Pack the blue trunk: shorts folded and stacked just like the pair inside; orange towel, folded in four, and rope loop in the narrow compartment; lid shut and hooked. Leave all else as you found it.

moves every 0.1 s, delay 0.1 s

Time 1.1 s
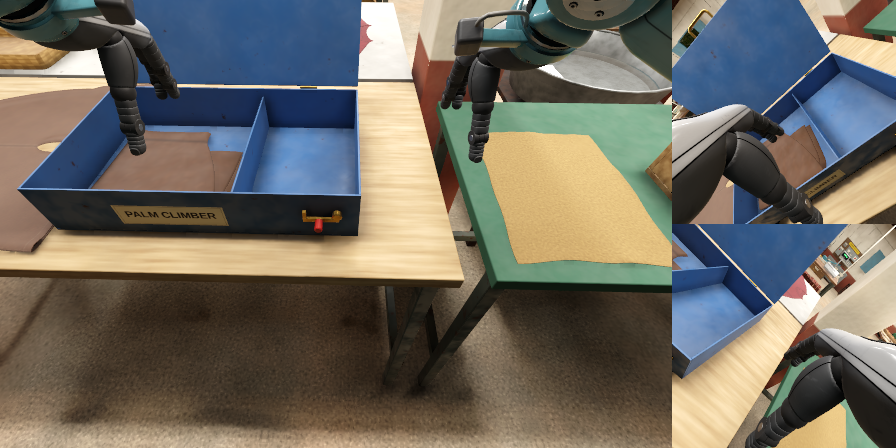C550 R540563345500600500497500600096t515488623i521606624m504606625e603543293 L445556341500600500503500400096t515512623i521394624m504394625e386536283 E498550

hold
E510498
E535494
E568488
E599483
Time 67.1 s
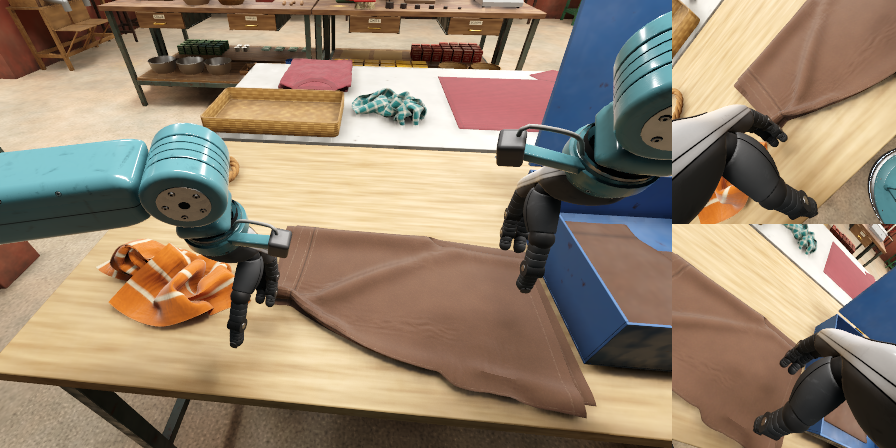C542 R552573316492597475529526592070t515504625i521589626m504589625e615538278 L472596314492590458481457412079t515501624i521409625m504405625e400545294 E500542

L490486519507510497500t500498500i500501500m500499500
L490485520507511497500t500493501i500505500m500501500
L490485520507511497500t500498500i500501500m500502500
L490485520507511497500t500495500i500502500m500502500
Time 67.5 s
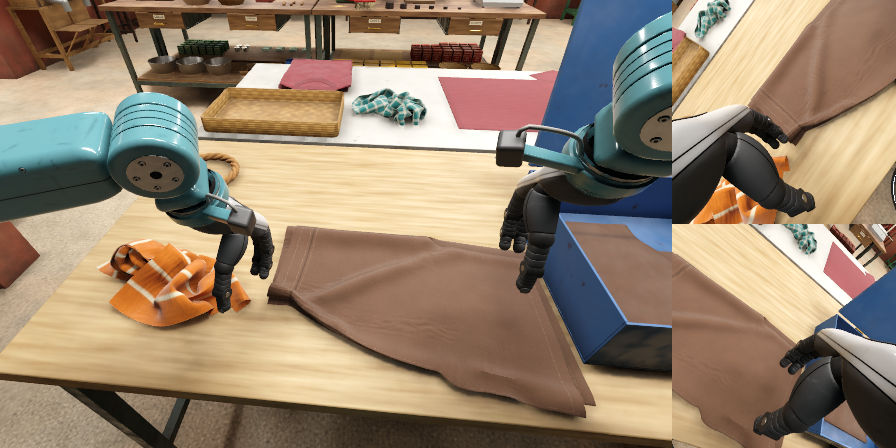C542 R552574316492597475529526592070t515504625i521589626m504589625e615538278 L468591322490594468466467412070t515495625i521412625m504408625e395542291 E500542

L490485520507511497500t500501500i500498500m500502500
L490485519507511497500t500502500m500501500
L490485519507511496500
L490485520507511496500
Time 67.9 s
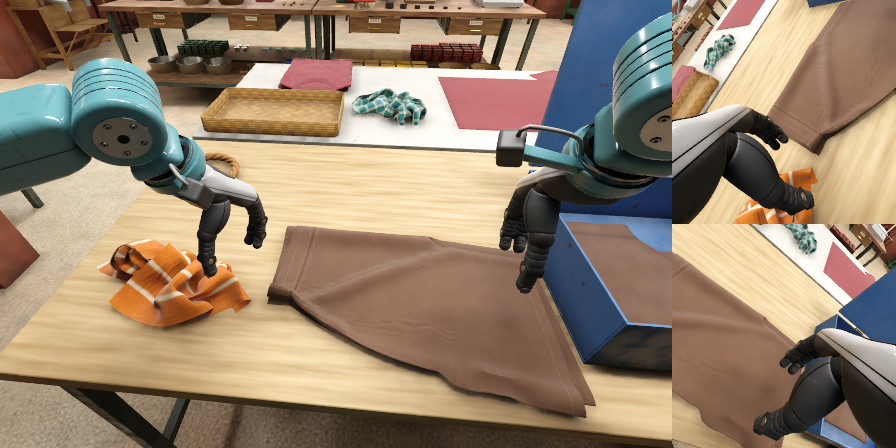C542 R552574316492597475529526592070t515504625i521589626m504589625e615538278 L464584331491597479450477416069t515495625i521411625m504410625e392541288 E500542

L490485520507511497500
L491487518506510498500
L491489515506508498500
L493492511504506498500
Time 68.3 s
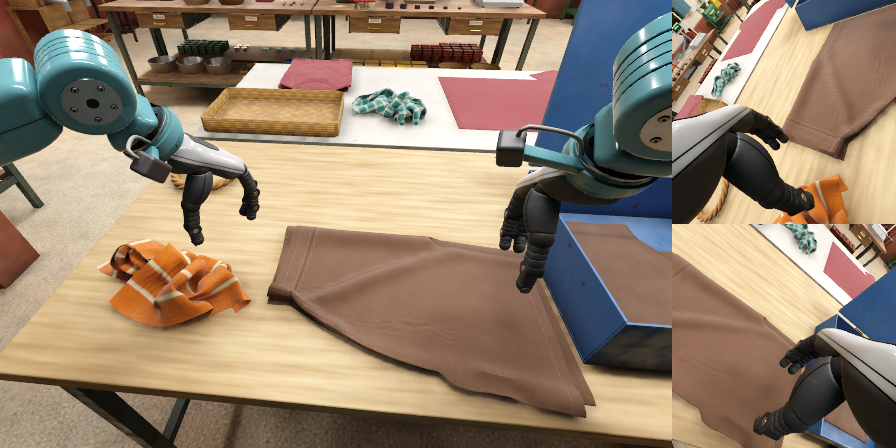C542 R552574316492597475529526592070t515504625i521589626m504589625e615538278 L460578339492599490437487423070t515496625i521411625m504410625e389541286 E500542

L496494508503505498500
L499496505
hold
hold
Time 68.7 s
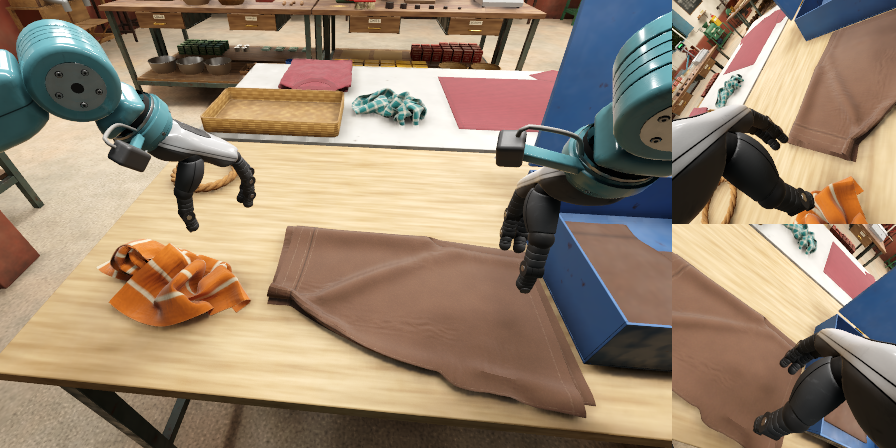C542 R552574316492597475529526592070t515504625i521589626m504589625e615538278 L458576343494600494433492426070t515496625i521411625m504410625e388541285 E500542

hold
B502503497
B507512489
L499501500 B514525478
B520537467
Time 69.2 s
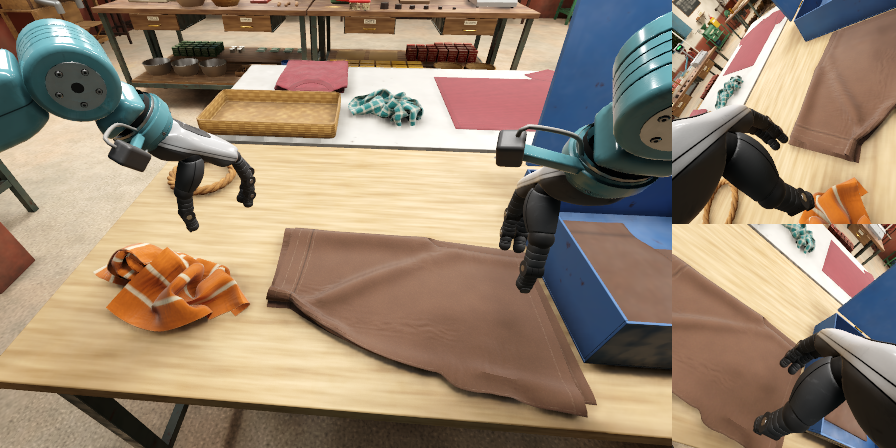C542 R552574316492597475529526592070t515504625i521589626m504589625e615538279 L458576343494600494433491426070t515496625i521411625m504410625e388541284 E500542

B525546459
B528550455
B528551455
B526547458
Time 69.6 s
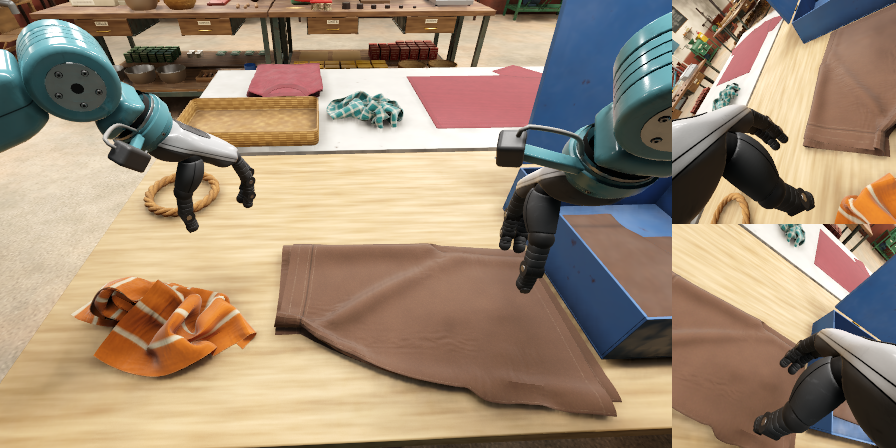C542 R552574316492597475529526592070t515504625i521589626m504589625e617538279 L458576342494600494433491426070t515496625i521411625m504410625e390541282 E500542

B522540464
B517529473
B510517485
hold
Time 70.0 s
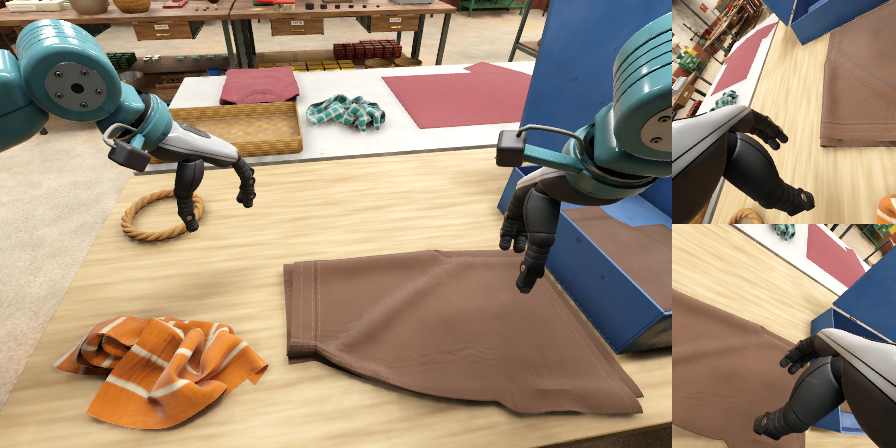C542 R552574316492597475529526592070t515504625i521589626m504589625e616538278 L458576342494600493433491426070t515496625i521411625m504410625e389541284 E500542

R501500499
hold
hold
hold
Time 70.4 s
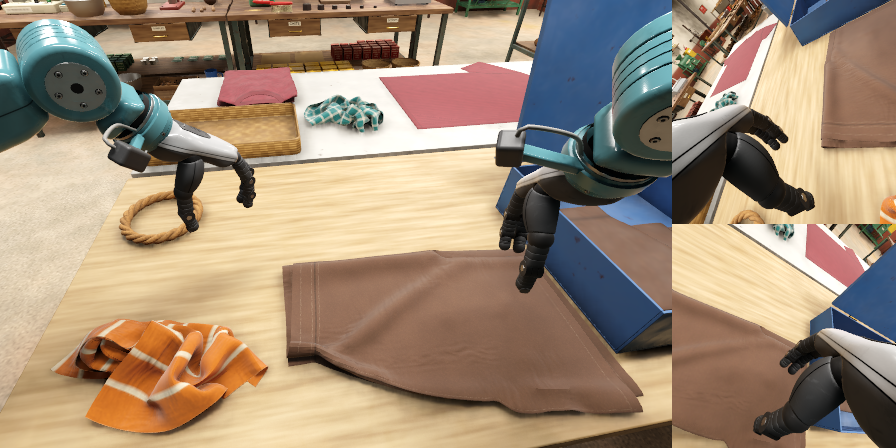C542 R552574316492597475529526592070t515504625i521589626m504589625e615538278 L458576342494600494433491426070t515496625i521411625m504410625e388541285 E500542

R500500500
hold
hold
B499501498
B496507492
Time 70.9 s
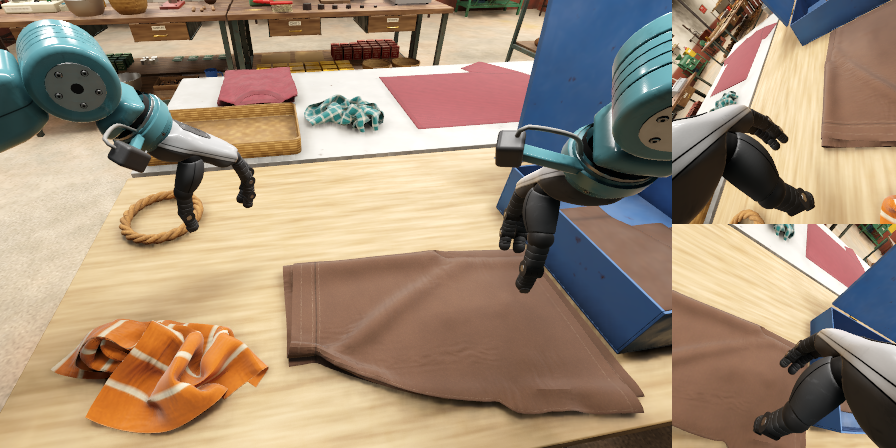C542 R552574316492597475529526592070t515504625i521589626m504589625e615538278 L458576342494600494433491426070t515496625i521411625m504410625e388541285 E500542

B491518481
B487529469
B482538459
B479545451
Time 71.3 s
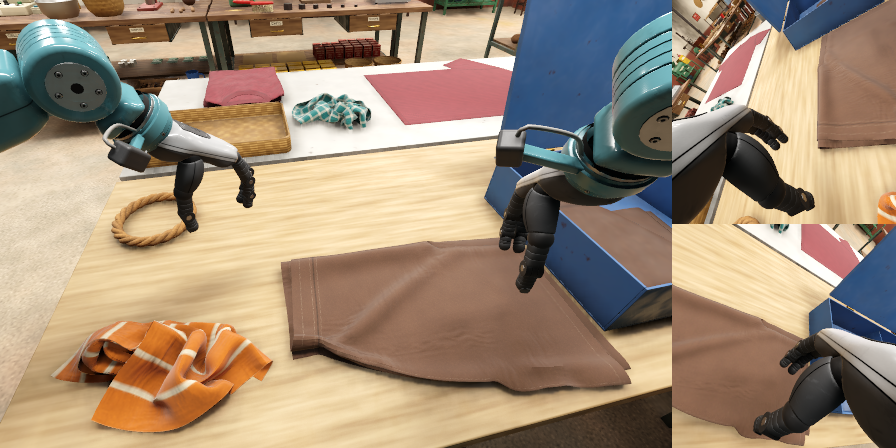C542 R552574316492597475529526592070t515504625i521589626m504589625e616538281 L458576342494600494433491426070t515496625i521411625m504410625e389541285 E500542

B476552444
B475556439
B474559436
B474559436
